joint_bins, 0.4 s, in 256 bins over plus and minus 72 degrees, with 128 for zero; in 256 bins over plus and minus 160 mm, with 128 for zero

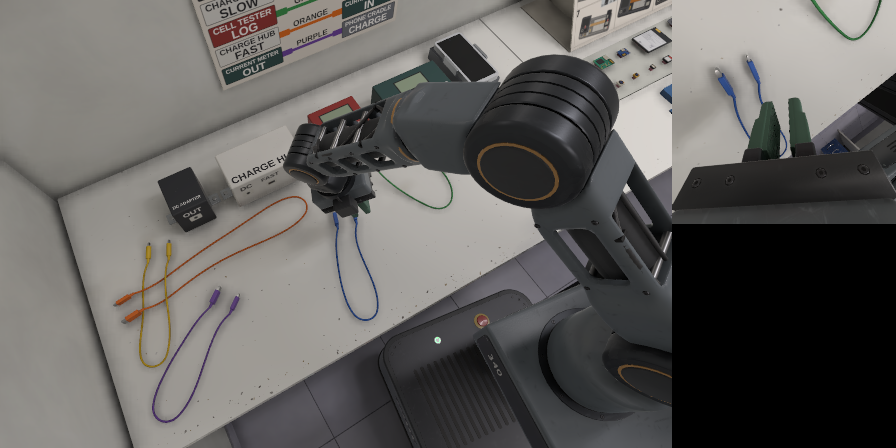R joints 56 45 94 -18 60 60, 266 -389 97, -39 10 -92, -89 22 40, 13. Torso joints 519. Base. Camera 436 -60 793, -15 -40 -90, -93 37 -1

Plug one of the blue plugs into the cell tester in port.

128 134 125 127 125 128 36 128 128 128 128
